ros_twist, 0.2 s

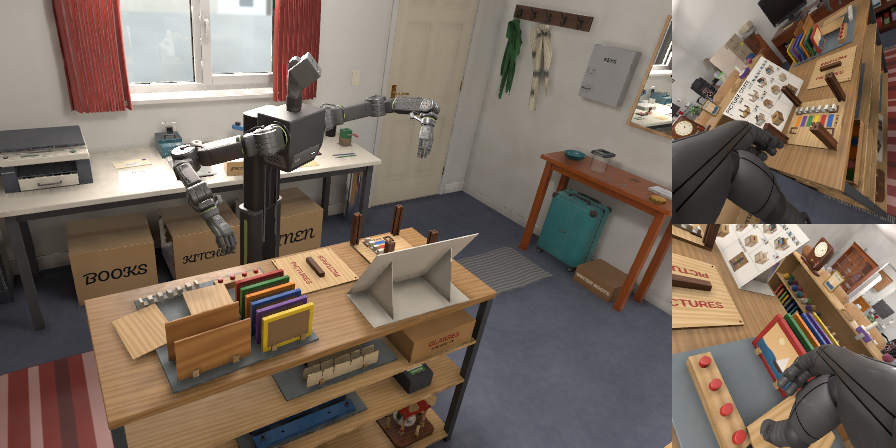R 199 -590 171, 0 -1 -100, 100 -4 0, 36, tips 13 15 104, 17 64 105, 3 64 105, -10 64 102, -23 66 92. L 508 344 341, 0 0 -100, -35 94 0, 81, tips 13 10 103, 18 -89 104, 3 -90 105, -11 -90 102, -24 -88 86. Base. Camera 1178 -1653 1079, -41 77 -48, 86 51 9

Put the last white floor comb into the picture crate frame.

right_twist: {linear: {x: -0.128, y: -0.194, z: -0.050}, angular: {x: 0.01, y: -0.01, z: -0.41}}
right_gripper: {position: 0.036}
right_thumb: {thumb_x: 0.000, thumb_y: 0.000, thumb_z: 0.000}
right_index: {index_x: 0.000, index_y: 0.000, index_z: 0.000}
right_middle: {middle_x: 0.000, middle_y: 0.000, middle_z: 0.000}
right_ring: {ring_x: 0.000, ring_y: 0.000, ring_z: 0.000}
right_little: {little_x: 0.000, little_y: 0.000, little_z: 0.000}
left_twist: {linear: {x: 0.000, y: 0.000, z: 0.000}, angular: {x: 0.00, y: 0.00, z: 0.00}}
left_gripper: {position: 0.081}
left_thumb: {thumb_x: 0.000, thumb_y: 0.000, thumb_z: 0.000}
left_index: {index_x: 0.000, index_y: 0.000, index_z: 0.000}
left_middle: {middle_x: 0.000, middle_y: 0.000, middle_z: 0.000}
left_ring: {ring_x: 0.000, ring_y: 0.000, ring_z: 0.000}
left_little: {little_x: 0.000, little_y: 0.000, little_z: 0.000}
cmd_vel: {linear: {x: 0.000, y: 0.000}, angular: {z: 0.00}}
